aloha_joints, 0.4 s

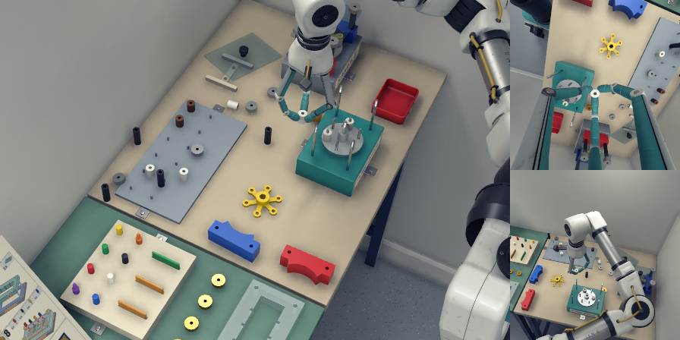R joints 106 55 -80 101 -81 106 -124, 500 -225 171, 1 1 -100, 99 -14 1, 12, tips 0 -12 198, 11 6 199, -11 6 199. Torso joints 278. Base. Camera 48 793 1439, 29 -53 -80, -85 -52 4
[1.850, 0.956, -1.400, 1.761, -1.409, 1.852, -2.160, 0.07, 0.000, -0.012, 0.198, 0.011, 0.006, 0.199, -0.011, 0.006, 0.199, 0.278, 0.000, 0.000, 0.000]

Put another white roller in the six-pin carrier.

[1.810, 1.222, -1.354, 2.022, -1.370, 1.862, -2.260, 0.00, 0.000, 0.001, 0.194, -0.006, -0.003, 0.191, 0.008, -0.004, 0.191, 0.278, 0.000, 0.000, 0.000]
